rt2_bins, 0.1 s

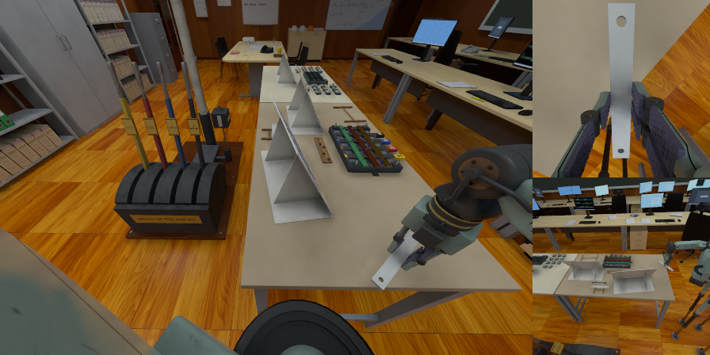R 527 -163 114, 0 0 -100, -45 -89 0, 25. Base. Camera 231 37 515, 65 32 -69, 44 -90 0

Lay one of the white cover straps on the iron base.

0 128 128 128 128 128 128 223 141 115 123
